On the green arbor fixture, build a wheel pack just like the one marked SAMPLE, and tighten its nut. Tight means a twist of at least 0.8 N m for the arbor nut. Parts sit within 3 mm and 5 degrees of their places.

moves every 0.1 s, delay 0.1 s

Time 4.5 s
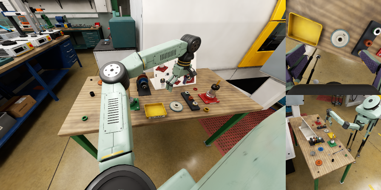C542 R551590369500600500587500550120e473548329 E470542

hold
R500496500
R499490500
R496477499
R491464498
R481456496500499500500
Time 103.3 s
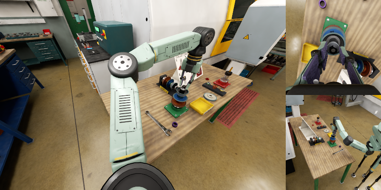C540 R561580368500600500410500545029e483539327 E493541

R500500500500441500500e500502501
R500499500500445500500
R501500500500463500500
R500501500500484500483
R500500500500498500500
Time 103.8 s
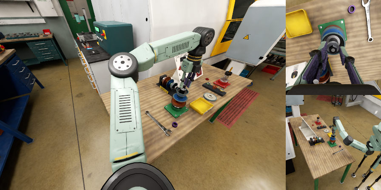C540 R561581368500600500407500462029e483538326 E493541

R500500500500505500500
R500500500500525500500
R499500499500545500500
R500500499500557500500
R500500500500559500493
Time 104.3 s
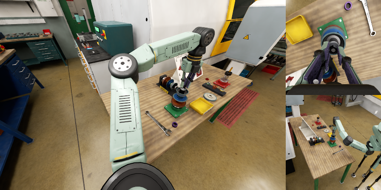C540 R561581368500600501400500502018e483541328 E493541

R500500500500560500504
R500500500500559500500
R500500499500560501500
R500500499500558501500
R500500499500559500500
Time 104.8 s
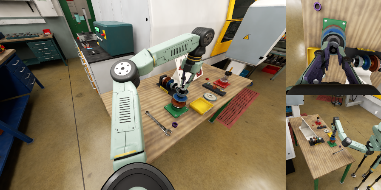C541 R561581368500600501462499593018e483546330 E493541

R500500499499558500500
R500500499499560501500e501501500
R500500499500559501500
R500500499500559500500
R500500499499560500500e500498499
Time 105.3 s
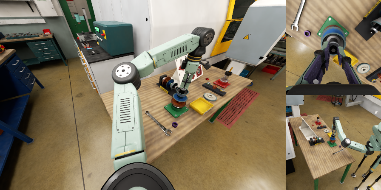C540 R561581368500600501560499580018e484549331 E493541

R500500499499560501500
R500500499500559501500
R500500499500559501500e501503501
R500500499499559500500e499495498
R500500499499559501500
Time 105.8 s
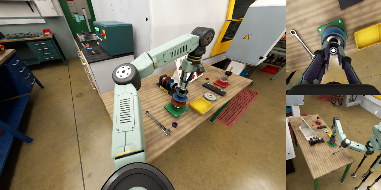C541 R561581368500600501600500498018e484548331 E493541

R500500499500555501500
R500500499500535500500
R499500499500514500500
hold
hold
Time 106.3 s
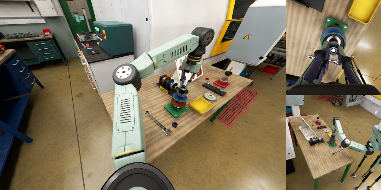C540 R561581368500600501579500439018e484550332 E493541

R500500500500500500500
hold
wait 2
R499500499500498500511
R499500499500493500500
R499500499500475500500
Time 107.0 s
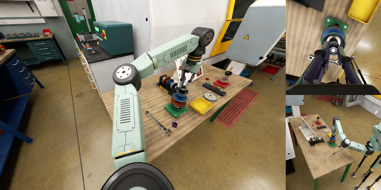C540 R561581368500600500581500442023e484550332 E493541

R500500500500455500500
R500500500500444500500
R501499500500442500500
R500499500500441500500
R500500500500441500500
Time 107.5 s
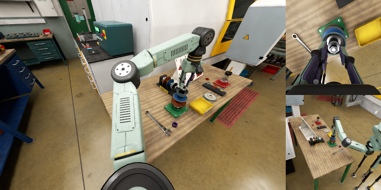C540 R561581368499600500592500540029e483545330 E493541

R500500500500442499500
R500500500500442499500
R500500500500442500500
R500500500500442500500
R500500500500441500500e499493496
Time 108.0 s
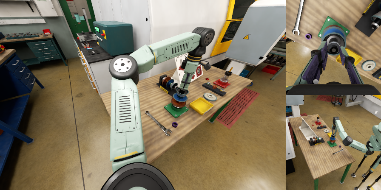C540 R561581368500600500524500597029e483539327 E493541

R499500500500441500500e499498499
R500500500500441500500e499499499
R500500500501442500500e499502501
R500500500501442500500
R500500500500442499500e500503502
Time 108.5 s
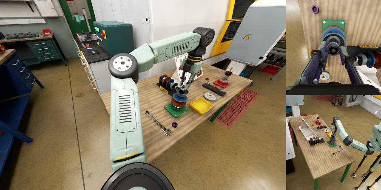C540 R561581368499600501429499570029e483539327 E493541

R500500500500441499500
R500500500500441500500e500499499
R500500500500441500500e500501500
R501499500500445500500
R500500500500463500500
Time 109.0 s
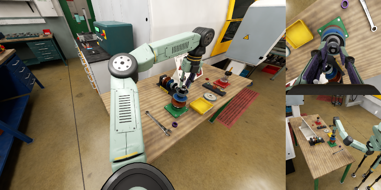C541 R561581368500600500405500468029e483538327 E493541

R500499500500483500483
R500500500500497500500
R500501500500505500500
R500501500500525500500
R499501499500546500500
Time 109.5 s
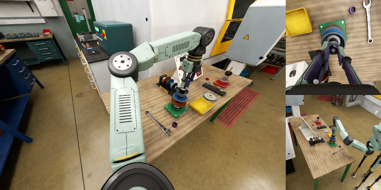C540 R561580368500600501403500474019e483538327 E493541

R499501500500557500500
R500501500499558501493
R500501500500560501500
R500501500500560500500
R500501499500559500500
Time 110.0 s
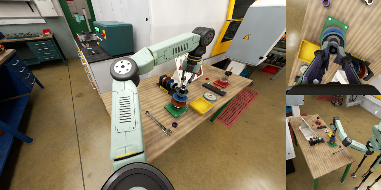C540 R561581368500600501428500569018e483544329 E493541

R500501499500558500500
R500501499499558500500
R500500499500559501500
R500500499500559501500e501501501
R500500499499559501500
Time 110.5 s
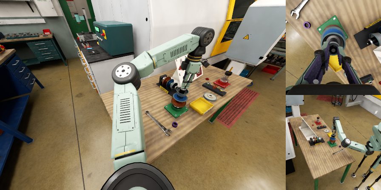C541 R561581368500600501534499594018e484548331 E493541

R500501499499559500500
R500500499499559500500e500498499
R500500499499558501500
R500500499500558501500
R500500499500560501500e501503501
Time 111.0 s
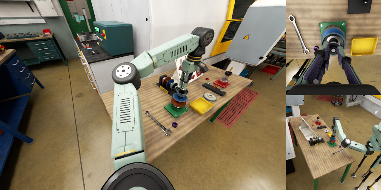C540 R561581368500600501596500529018e484549331 E493541

R500500499499559500500e499495498
R500500499499559501500
R500500499500556501500
R499500499500536500500
hold
